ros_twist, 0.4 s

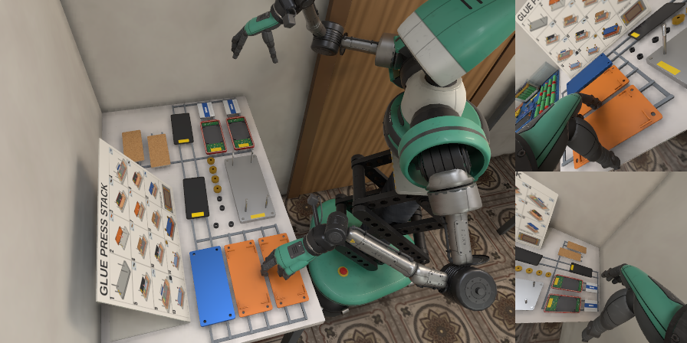R 555 -81 332, 0 0 -100, 100 0 0, 96, tips 15 -12 123, 21 106 124, 4 106 125, -13 107 122, -28 104 102. L 381 410 27, -5 -3 -100, -92 -38 5, 96, tips 15 11 123, 24 -104 124, 6 -105 125, -10 -40 66, -21 -39 60. Base. Camera 458 830 948, 4 -62 -78, -99 -14 6

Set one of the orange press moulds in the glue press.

right_twist: {linear: {x: 0.000, y: 0.000, z: 0.000}, angular: {x: 0.00, y: 0.00, z: 0.00}}
right_gripper: {position: 0.096}
right_thumb: {thumb_x: 0.000, thumb_y: 0.000, thumb_z: 0.000}
right_index: {index_x: 0.000, index_y: 0.000, index_z: 0.000}
right_middle: {middle_x: 0.000, middle_y: 0.000, middle_z: 0.000}
right_ring: {ring_x: 0.000, ring_y: 0.000, ring_z: 0.000}
right_little: {little_x: 0.000, little_y: 0.000, little_z: 0.000}
left_twist: {linear: {x: -0.013, y: -0.007, z: -0.002}, angular: {x: 0.00, y: 0.00, z: 0.00}}
left_gripper: {position: 0.096}
left_thumb: {thumb_x: 0.000, thumb_y: 0.000, thumb_z: 0.000}
left_index: {index_x: 0.000, index_y: 0.000, index_z: 0.000}
left_middle: {middle_x: 0.000, middle_y: 0.000, middle_z: 0.000}
left_ring: {ring_x: 0.000, ring_y: 0.000, ring_z: 0.000}
left_little: {little_x: 0.000, little_y: 0.000, little_z: 0.000}
cmd_vel: {linear: {x: 0.000, y: 0.000}, angular: {z: 0.000}}
